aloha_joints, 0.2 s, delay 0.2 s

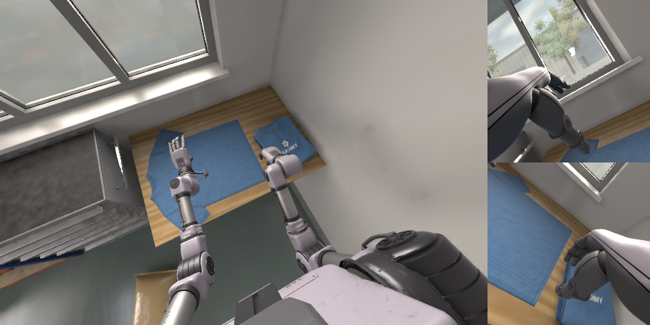R joints -9 -6 115 -5 -69 -1, 425 -248 241, 0 0 -100, 100 -3 0, 44, tips 15 17 125, 23 77 126, 5 77 125, -13 77 122, -34 77 109. L joints 14 -10 71 97 -3 -101, 666 81 245, 75 -14 -65, -65 -1 -76, 96, tips 15 12 123, 26 -105 124, 5 -106 125, -16 -106 122, -40 -102 103. Torso joints 682. Base. Camera 211 -24 989, 33 -16 -93, -43 -90 0
[0.252, -0.176, 1.238, 1.694, -0.051, -1.763, 1.00, 0.015, 0.012, 0.123, 0.026, -0.105, 0.124, 0.005, -0.106, 0.125, -0.016, -0.106, 0.122, -0.040, -0.102, 0.103, -0.155, -0.107, 2.005, -0.095, -1.200, -0.020, 0.46, 0.015, 0.017, 0.125, 0.023, 0.077, 0.126, 0.005, 0.077, 0.125, -0.013, 0.077, 0.122, -0.034, 0.077, 0.109, 0.682, 0.000, 0.000, 0.000]

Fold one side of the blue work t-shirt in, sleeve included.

[0.025, -0.110, 1.553, 1.147, -0.470, -1.207, 1.00, 0.015, 0.012, 0.123, 0.026, -0.105, 0.124, 0.005, -0.106, 0.125, -0.016, -0.106, 0.122, -0.040, -0.102, 0.103, -0.155, -0.108, 2.003, -0.097, -1.197, -0.020, 0.46, 0.015, 0.017, 0.125, 0.023, 0.077, 0.126, 0.005, 0.077, 0.125, -0.014, 0.076, 0.122, -0.034, 0.077, 0.109, 0.683, 0.000, 0.000, 0.000]
